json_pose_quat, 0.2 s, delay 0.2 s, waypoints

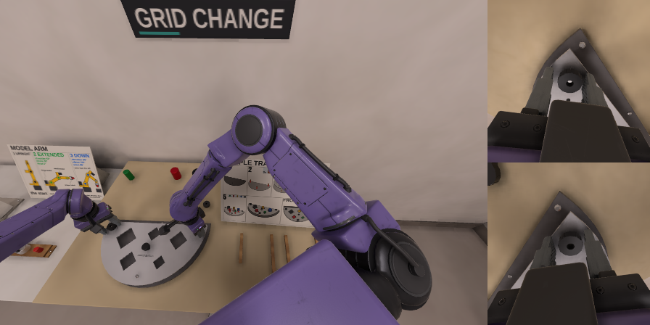R 413 16 61, 0 0 -100, -96 -29 0, 42. L 591 324 61, 0 0 -100, 20 -98 0, 43. Base. Camera 119 -36 733, 58 -31 -75, -47 -88 0
{"right": {"position": [0.413, 0.016, 0.061], "rotation": [0.001, -0.804, 0.594, 0.001], "gripper": 0.042}, "left": {"position": [0.591, 0.324, 0.061], "rotation": [0.001, 0.995, 0.100, -0.001], "gripper": 0.043}, "base": [0.000, 0.000, 0.000]}

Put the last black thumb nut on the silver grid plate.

{"right": {"position": [0.416, -0.006, 0.126], "rotation": [0.002, -0.805, 0.593, 0.000], "gripper": 0.074}, "left": {"position": [0.588, 0.299, 0.103], "rotation": [0.001, 0.978, 0.211, 0.000]}}
